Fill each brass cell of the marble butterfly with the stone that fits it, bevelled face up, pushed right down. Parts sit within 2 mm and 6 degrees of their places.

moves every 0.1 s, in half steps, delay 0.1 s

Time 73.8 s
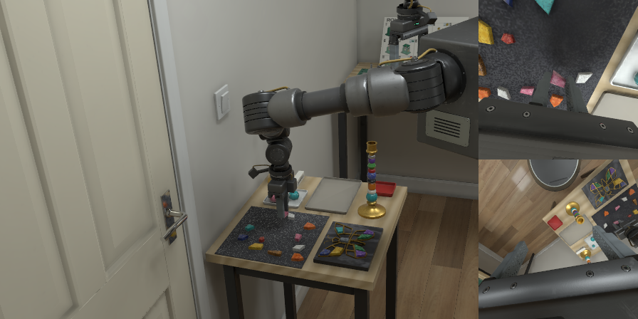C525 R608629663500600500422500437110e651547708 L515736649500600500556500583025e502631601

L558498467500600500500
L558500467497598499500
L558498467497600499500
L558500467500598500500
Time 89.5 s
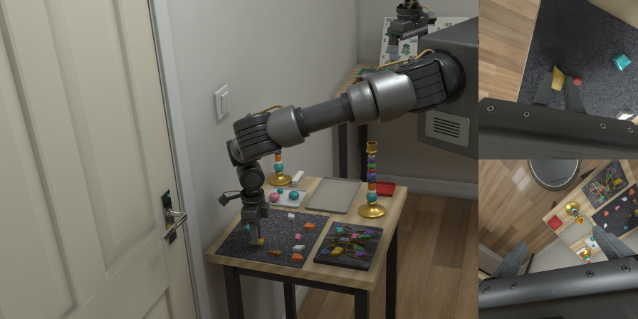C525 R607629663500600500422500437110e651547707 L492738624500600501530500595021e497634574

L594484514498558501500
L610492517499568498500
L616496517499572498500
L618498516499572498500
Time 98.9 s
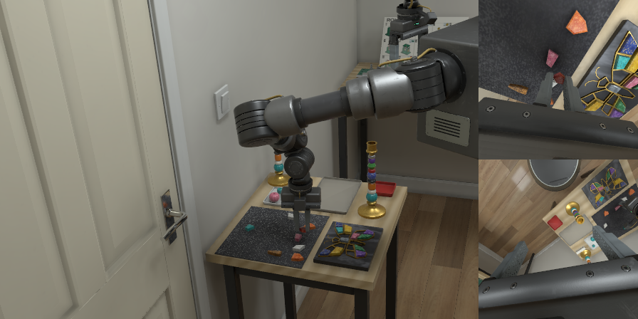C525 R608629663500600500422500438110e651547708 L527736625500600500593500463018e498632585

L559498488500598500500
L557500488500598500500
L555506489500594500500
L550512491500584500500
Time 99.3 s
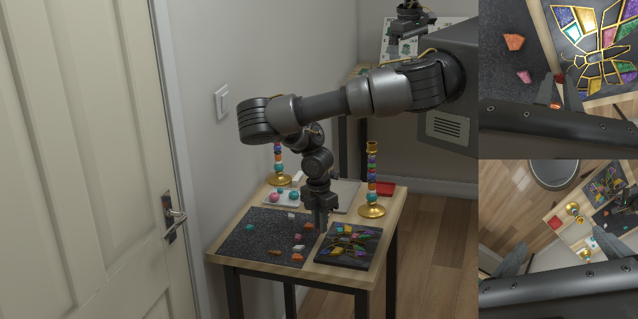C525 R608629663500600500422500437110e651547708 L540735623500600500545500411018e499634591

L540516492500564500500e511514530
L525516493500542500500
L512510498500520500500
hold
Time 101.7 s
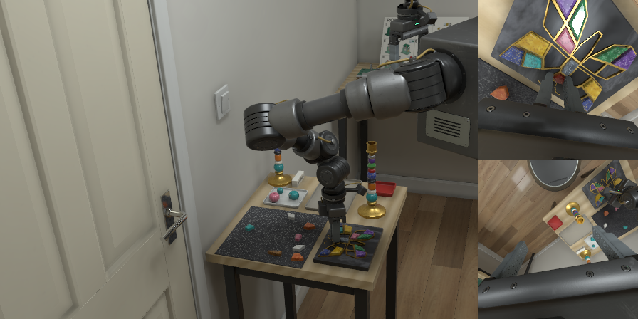C525 R608629663500600500422500437110e651547707 L547742621500600500503500400019e502639595

hold
hold
L500490500
L500478500
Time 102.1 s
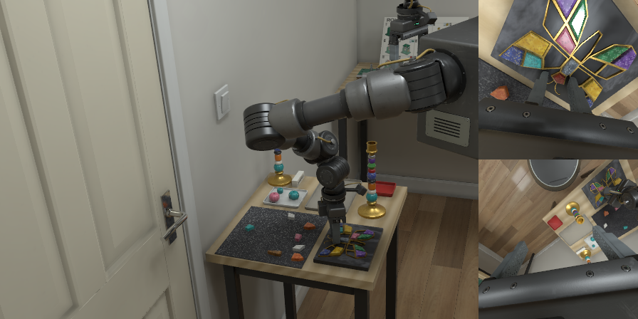C525 R608629663500600500422500437110e651547707 L547742621500600500503500400033e502639595

L489472498500490500500
L471476495500474500500
L444484492500454500500
L420492490500436500500
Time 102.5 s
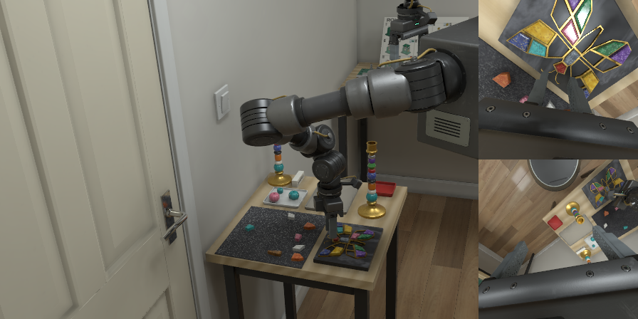C525 R608629663500600500422500437110e651547707 L541737621500600500522500402033e499634589

L411498489500426500500
L411504487500426500500
L428508489500440500500
L451510494500458500500
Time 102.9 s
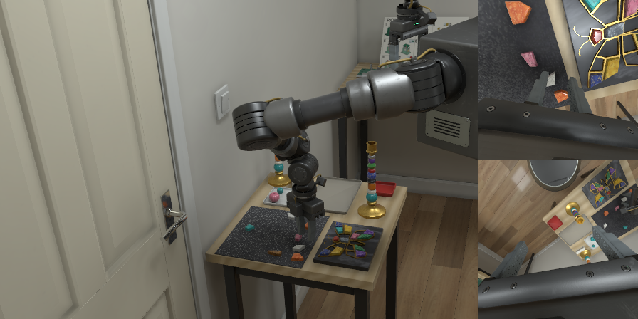C525 R607629662500600500422500437110e651547707 L523738618500600500566500425033e496631576

L474508499500478500500
hold
hold
hold
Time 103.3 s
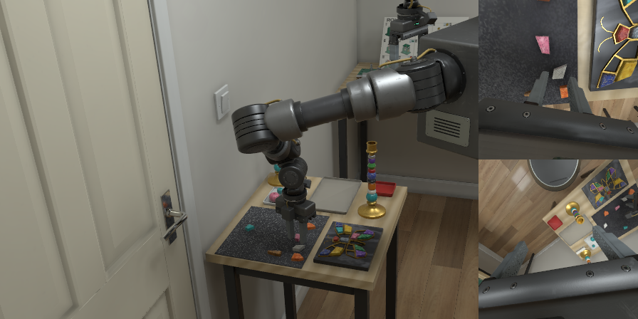C525 R608629663500600500422500438110e651547707 L520739618500600500573500432033e496632574

hold
L502514499500498500500e501502508
L502528499
L500530500
L500524500
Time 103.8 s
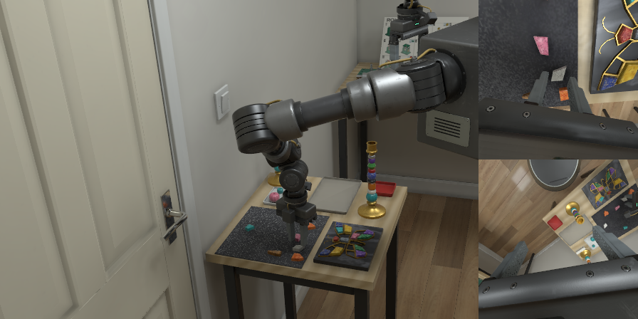C525 R608629663500600500422500437110e651547707 L520742618500600500574500433033e497634576

L500512500
hold
L500500500
hold
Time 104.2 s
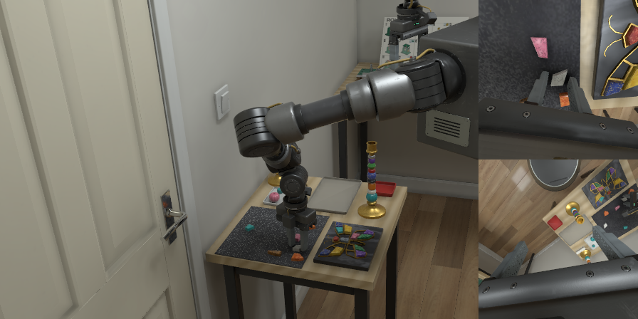C525 R608629663500600500422500437110e651547707 L520745618500600500574500433033e497635576

L500500500500500500480
hold
hold
hold
hold
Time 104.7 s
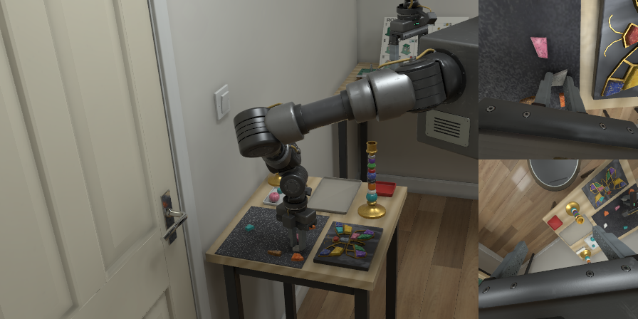C525 R608629663500600500422500437110e651547707 L520745618500600500574500433020e497635576

hold
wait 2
L500482500
L504466501
L520460503
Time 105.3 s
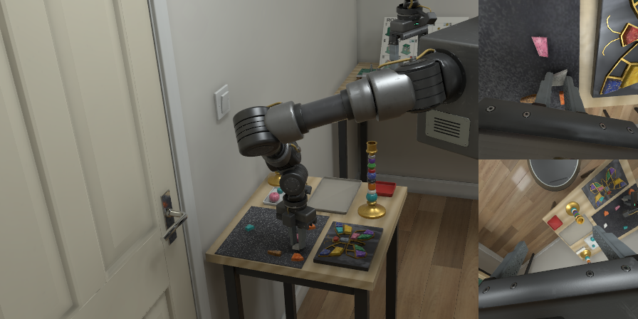C525 R607629663500600500422500437110e651547707 L520741618500600500574500433020e497633576

L541464509
L572474517498498501500
L599486523
L618492529500498500500
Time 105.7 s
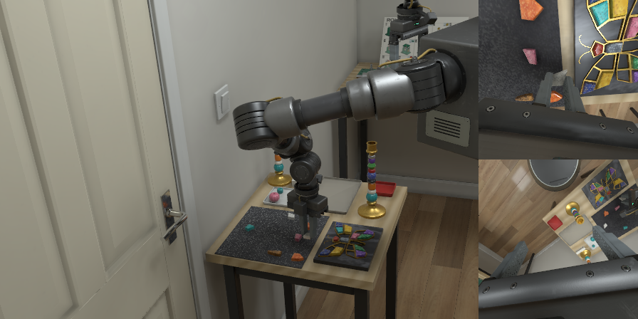C525 R607629662500600500422500437110e651547707 L534736621500600500575500433020e498633584

L623498529500498500500e535530613
L622504527
L608510524500498500500
L584514517
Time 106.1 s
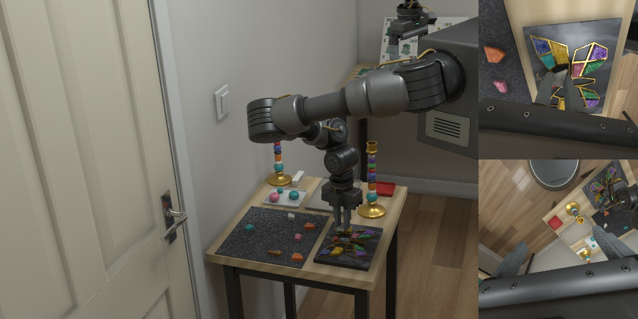C525 R608629663500600500422500437110e651547707 L559736627500600500575500434020e507641607

L555516511
L527512505
hold
hold
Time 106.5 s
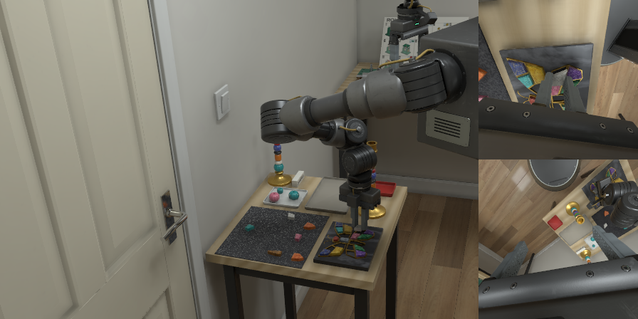C525 R608629663500600500422500437110e651547707 L566739628500600500576500435020e512645614

hold
L500506500
L500512500
L499514498
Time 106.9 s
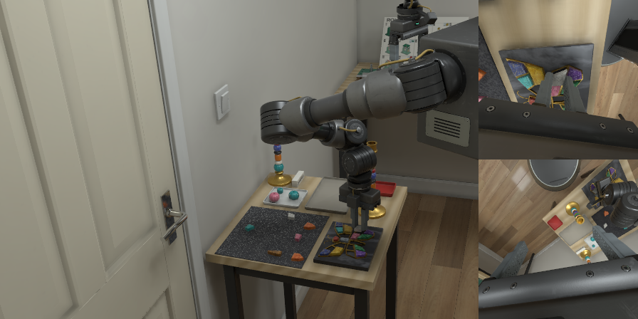C525 R608629663500600500422500437110e651547707 L566740628500600500576500435020e512646614

L499512498
L500508500
hold
hold
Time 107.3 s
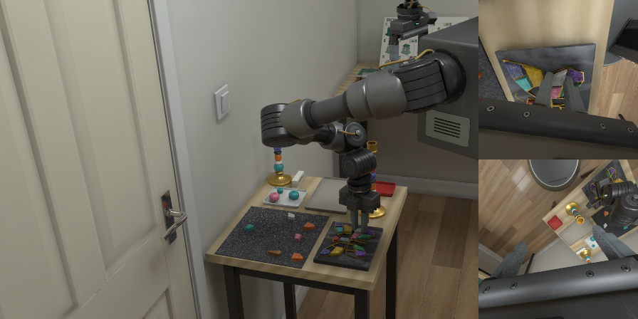C525 R608629663500600500422500437110e651547707 L566741628500600500576500435020e512647613

hold
L500500500
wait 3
L500500500500500500510
L500500500500500500506
hold
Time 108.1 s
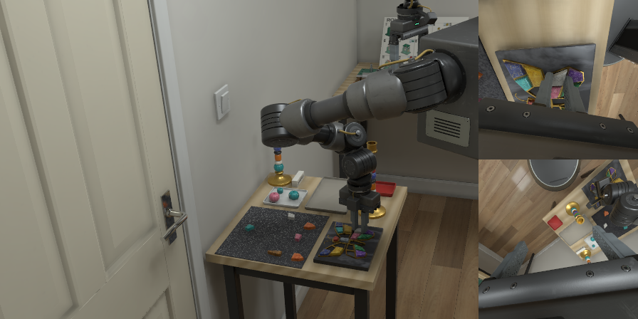C525 R608629663500600500422500437110e651547707 L566741628500600500576500435029e512647613

hold
L500498500
L500490500
L497486503
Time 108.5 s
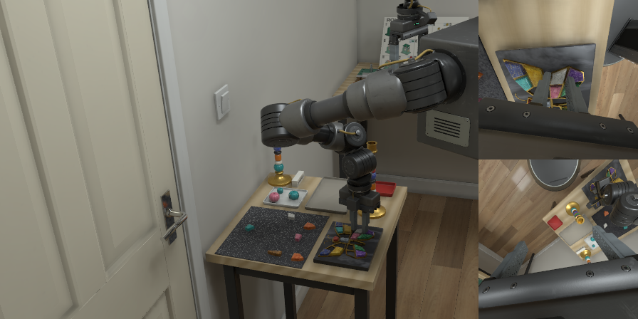C525 R608629663500600500422500437110e651547707 L566740628500600500576500435026e512646613

L488490513
L481498517
L486506514
L494510506
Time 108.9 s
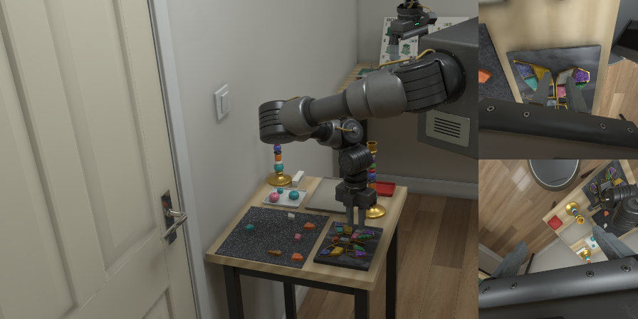C525 R608629663500600500422500437110e651547707 L563740631500600500576500435026e511644612

L498512501
L500510500
hold
L500504500
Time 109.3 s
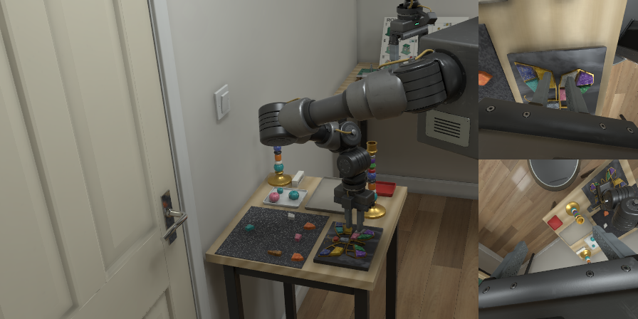C525 R608629662500600500422500437110e651547707 L563741631500600500576500435026e511645612

hold
hold
L500490500500500500520
L498478501
L487476507500498500500
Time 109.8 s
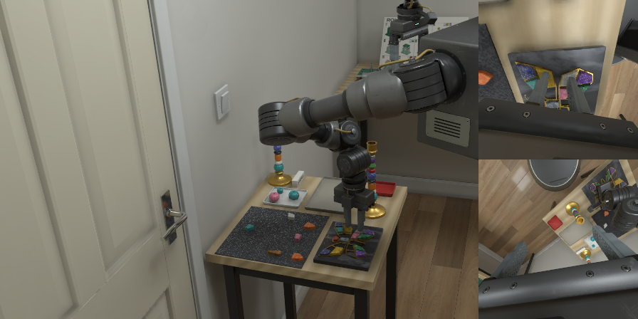C525 R608629663500600500422500437110e651547707 L563738631500600500576500435046e511644612

L473484514500496500500
L451492524500492500500
L432496530500488500500
L421496536500488500500
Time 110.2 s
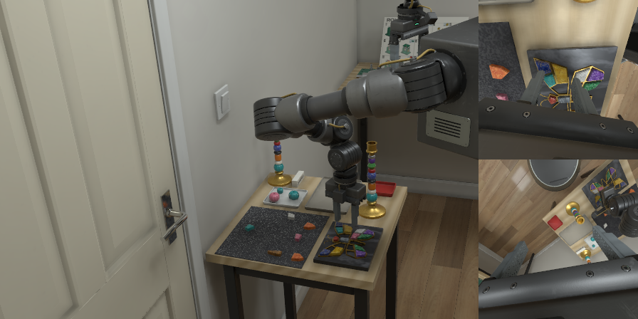C525 R608629663500600500422500437110e651547707 L551737636500600500580500440046e507639608

L418498537500488500500
L420502537500488500500
L429506533500488500500
L445510526501492502500e497492497
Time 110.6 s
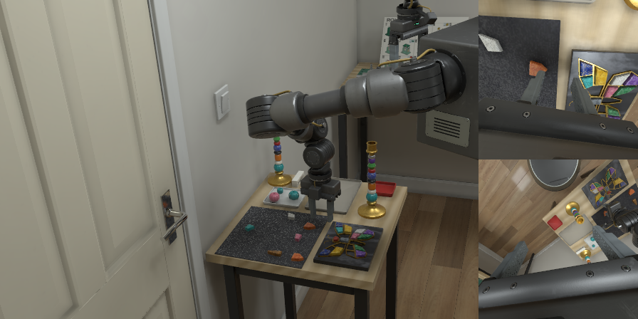C525 R608629663500600500422500437110e651547707 L536737643500600499584499446046e504636603

L464512517501494502500e497494499
L482508509
hold
hold
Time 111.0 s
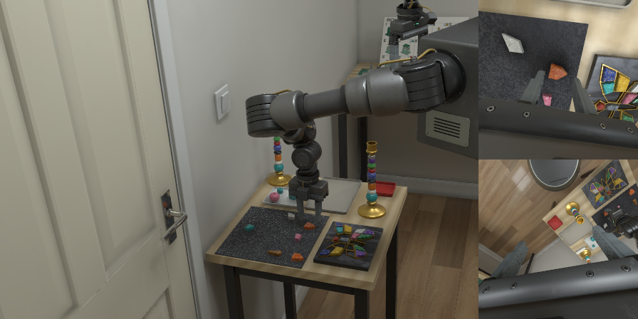C525 R608629663500600500422500437110e651547707 L531739645500600500586500449046e504635603

hold
hold
L500514500
L500530500500502500500
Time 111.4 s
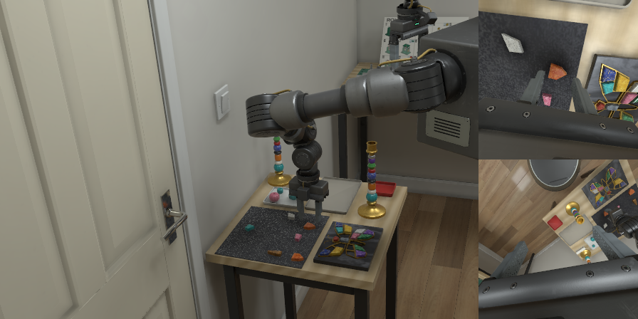C525 R608629663500600500422500437110e651547707 L531740645500600500586500449046e504636604

L500532500
L500524500
hold
L500504500
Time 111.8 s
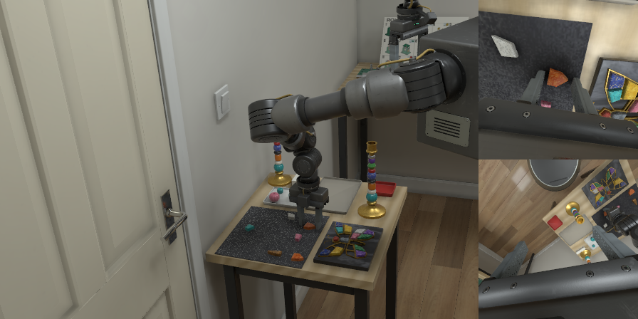C525 R608629663500600500422500437110e651547707 L531745645500600500585500448046e505640604

hold
hold
L500500500500500500480
hold
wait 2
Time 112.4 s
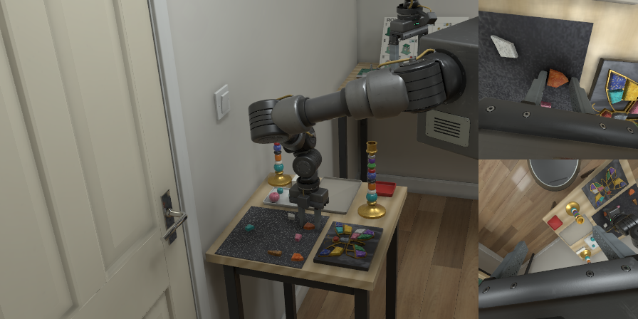C525 R608629663500600500422500437110e651547707 L531745645500600500585500448032e505640604

hold
hold
L500482500
L502466499502498499500
L504460494502484499500
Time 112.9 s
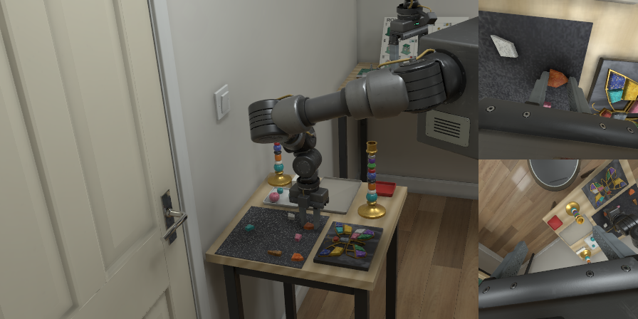C525 R608629663500600500422500437110e651547707 L531743646500600500585500448032e504637603

L508464487500464500500
L510472480498440501500
L516484473499418498500
L518494468499404498500
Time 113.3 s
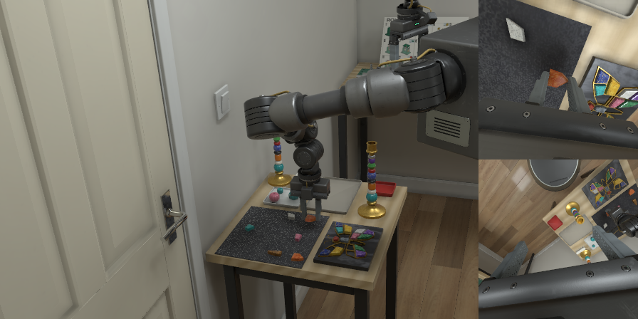C525 R608629663500600500422500437110e651547707 L533736642500600500598500479032e502636599

L517496464500396500500e495512474
L519498464500394500500e496510476
L519500464500394500500
L522500465500394500500
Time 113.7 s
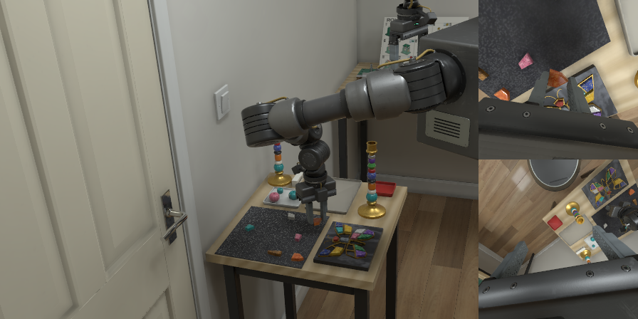C525 R608629663500600500422500437110e651547707 L537736635500600501585500553032e501639593

L520500466498394501500
L520500466499390498500
L519500464500392500500e498510477
L521500463500394500500e500510481
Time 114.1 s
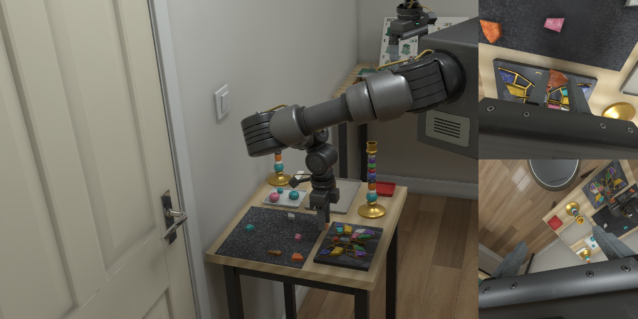C525 R608629663500600500422500437110e651547708 L542736626500600500512500599032e501643587

L520500466500394500500e500512481
L520500466499392498500e500508483
L519500464499394498500e497494492
L518506466500400500500e498498494
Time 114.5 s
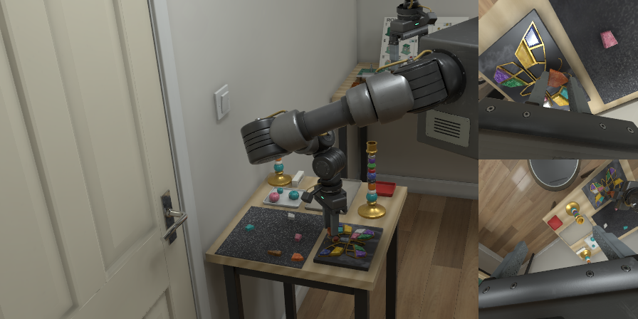C525 R608629663500600500422500437110e651547707 L546736620500600500447500585032e501644584

L517510471498410501500
L513516476497432499500
L507516485499452498500
L504512492500476500500
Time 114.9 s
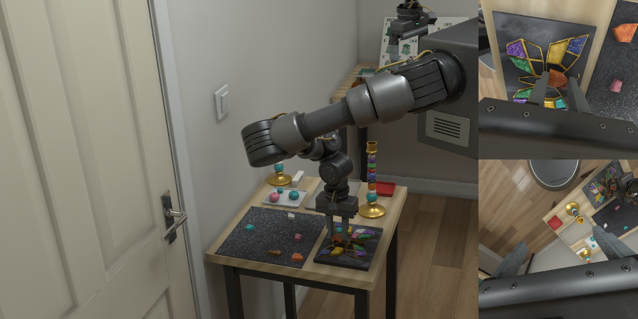C525 R608629663500600500422500437110e651547707 L548738614500600500409500541032e501647582

hold
L502500499500498500500
hold
hold
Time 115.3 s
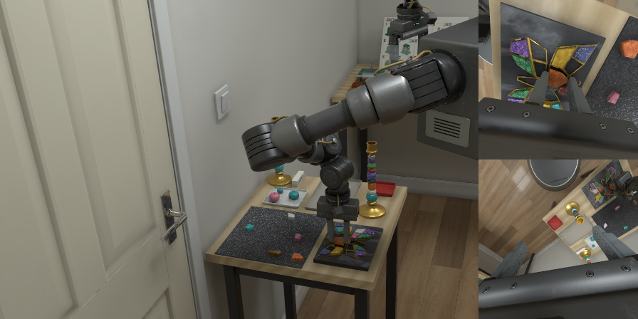C525 R608629663500600500422500437110e651547707 L549739613500600500406500534032e502647582

L500506500
L499512498
L500512500
L500510500
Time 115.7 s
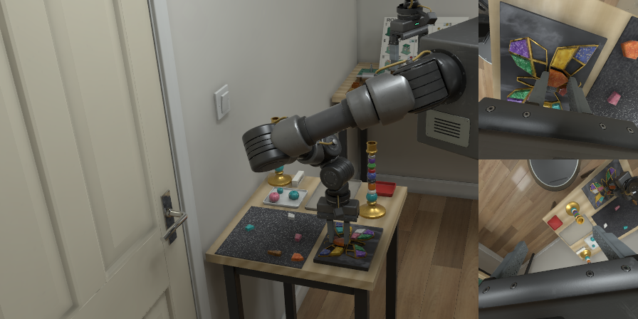C525 R608629663500600500422500437110e651547707 L549741613500600500406500534032e502648581

L501510502
L500510500
L500508500
hold
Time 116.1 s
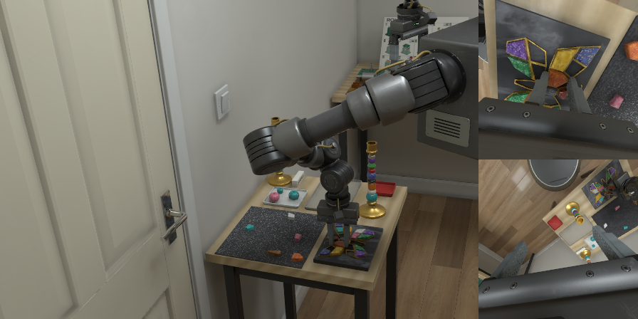C525 R608629663500600500422500437110e651547707 L549743613500600500406500534032e502649581

hold
hold
L500500500
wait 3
L500500500500500500510
L500500500500500500506
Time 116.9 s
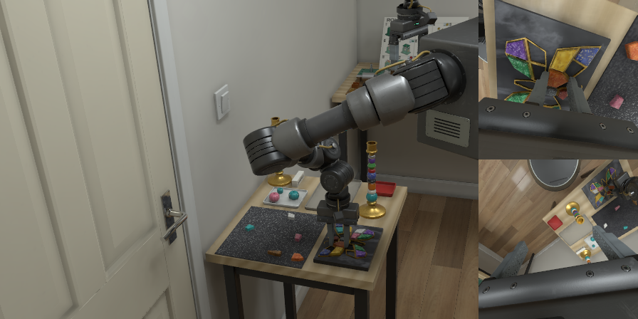C525 R608629663500600500422500437110e651547707 L549743613500600500406500534032e502649581

hold
hold
L500496500
L500484500
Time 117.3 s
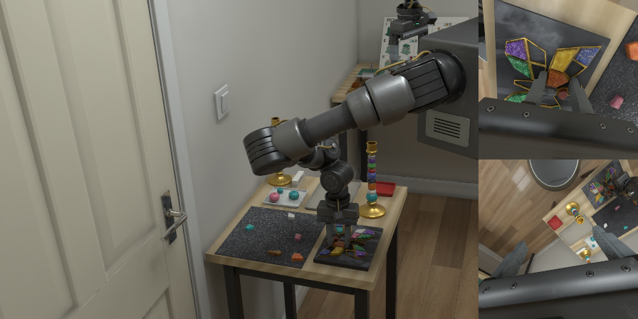C525 R608629663500600500422500437110e651547707 L549743613500600500406500534038e502649581

L495474504500496500500
L479472512500488500500
L456478526500476500500
L428486542500460500500
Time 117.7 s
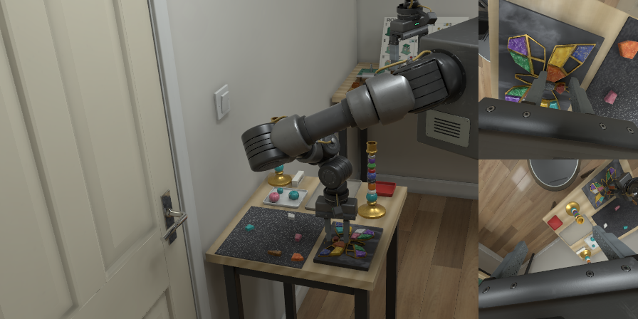C525 R608629663500600500422500437110e651547707 L544737616500600500403500526038e500645580

L408492553500448500500
L394496560500442500500
L391498564500440500500e494476513
L391498564501438502500
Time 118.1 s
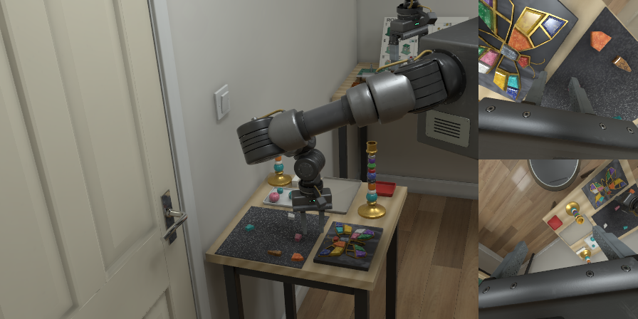C525 R608629663500600500422500437110e651547707 L526736627501600500400501490038e499640580

L390498566501438502500
L389498564501438502500
L393500563501442502500
L398504559501444502500
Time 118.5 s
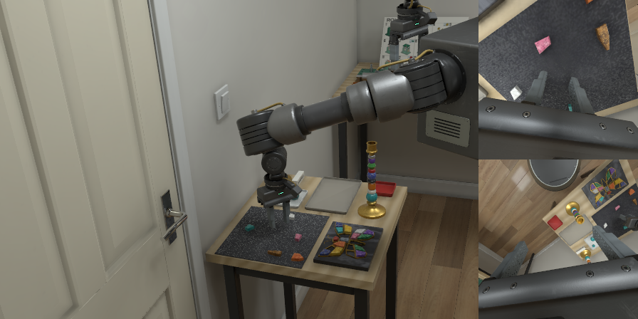C525 R608629663500600500422500437110e651547707 L502736640500600500415500447038e500639589

L413508549500452500500
L437510537501464502500
L461512522501478502500
L484508510501490502500
